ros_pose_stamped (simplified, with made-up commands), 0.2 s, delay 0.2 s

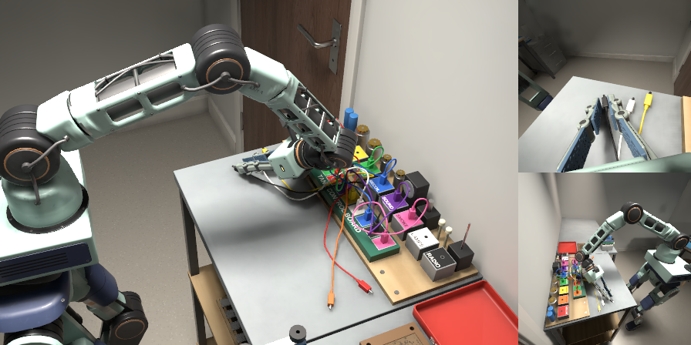R 467 153 34, -51 65 -57, 79 62 0, 17. Base. Camera 159 -909 1009, 22 71 -67, 95 -30 0
pose: {position: {x: 0.4665, y: 0.1533, z: 0.0336}, orientation: {x: -0.386, y: -0.797, z: -0.204, w: 0.418}}
gripper: {position: 0.0168}
base: {forward: 0.0000, left: 0.0000, turn_left: 0.000}

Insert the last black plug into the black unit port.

pose: {position: {x: 0.4604, y: 0.1606, z: 0.0216}, orientation: {x: -0.386, y: -0.797, z: -0.204, w: 0.418}}
base: {forward: 0.0001, left: -0.0001, turn_left: 0.000}
